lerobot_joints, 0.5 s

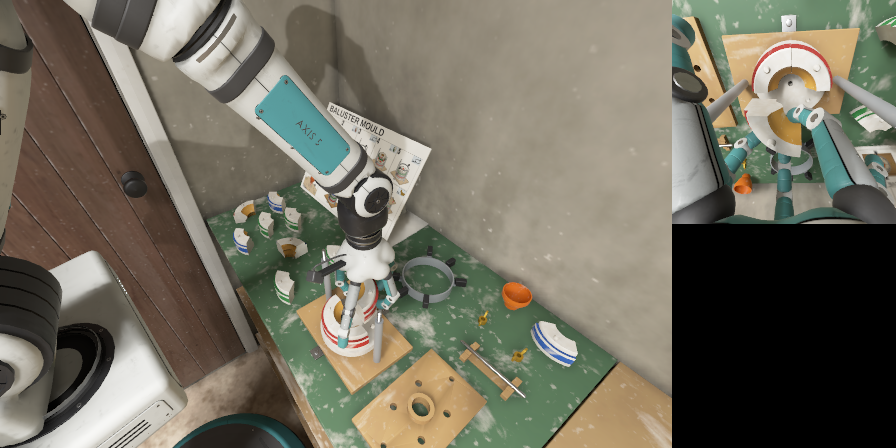R joints 15 24 121 -1 34 -37, 496 -122 126, 2 -2 -100, 92 39 1, 158, tips 0 -119 127, 19 -7 150, 69 95 129, -19 28 146, -32 -11 147. Torso joints 733. Base. Camera 207 -376 645, 50 56 -66, 71 -70 -6
{"j1.pos": 15.3, "j2.pos": 24.1, "j3.pos": 120.7, "j4.pos": -1.1, "j5.pos": 33.7, "j6.pos": -37.3, "grip.pos": 100, "thumb_x.pos": 0.0, "thumb_y.pos": -118.5, "thumb_z.pos": 126.8, "index_x.pos": 19.3, "index_y.pos": -6.7, "index_z.pos": 149.6, "middle_x.pos": 69.0, "middle_y.pos": 95.1, "middle_z.pos": 129.4, "ring_x.pos": -19.0, "ring_y.pos": 27.7, "ring_z.pos": 146.0, "little_x.pos": -32.3, "little_y.pos": -11.0, "little_z.pos": 146.6, "t1.pos": 732.9, "forward.pos": 0.0, "left.pos": 0.0, "turn_left.pos": 0.0}

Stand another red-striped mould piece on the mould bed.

{"j1.pos": 16.4, "j2.pos": 27.0, "j3.pos": 119.8, "j4.pos": -1.8, "j5.pos": 31.6, "j6.pos": -43.3, "grip.pos": 100, "thumb_x.pos": 0.0, "thumb_y.pos": -119.0, "thumb_z.pos": 126.6, "index_x.pos": 10.9, "index_y.pos": -3.4, "index_z.pos": 145.8, "middle_x.pos": 68.5, "middle_y.pos": 94.6, "middle_z.pos": 129.8, "ring_x.pos": -14.9, "ring_y.pos": 23.8, "ring_z.pos": 144.1, "little_x.pos": -27.1, "little_y.pos": -10.4, "little_z.pos": 145.0, "t1.pos": 733.0, "forward.pos": 0.0, "left.pos": 0.0, "turn_left.pos": 0.0}
